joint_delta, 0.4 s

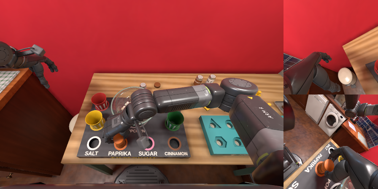R joints 70 18 -90 121 69 -57 3, 230 97 982, 0 0 -100, -18 98 0, 34, tips 15 21 124, 24 71 125, 6 70 125, -10 42 56, -22 42 51. L joints 32 58 -6 114 51 -96 31, 451 400 1108, 0 0 -100, -99 -17 0, 86, tips 15 3 125, 24 -98 125, 6 -97 125, -10 -40 66, -21 -39 59. Torso joints 387. Base. Head 0 52. Camera 67 3 1473, 62 0 -79, 0 -100 0

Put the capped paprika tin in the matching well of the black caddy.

R494500495497493504498485t502524493i499487497m500487496r500500500l501499500 L500500500500500500500499t500500500i500500500m500500500r500500500l500500500 E500500
